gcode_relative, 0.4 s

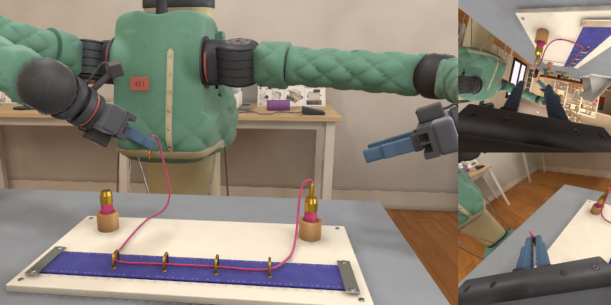R 610 151 173, -67 50 -55, 60 80 0, 7. L 661 561 182, -26 -89 -38, 96 -28 1, 40. Camera 1350 447 334, -96 -17 -23, -18 98 0

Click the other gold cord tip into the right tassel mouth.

T1 G91 G1 X37.7 Y-53.9 Z-15.5 A6.1 B7.8 C-16.5 S0.0
T2 G91 G1 X-0.3 Y-0.2 Z0.4
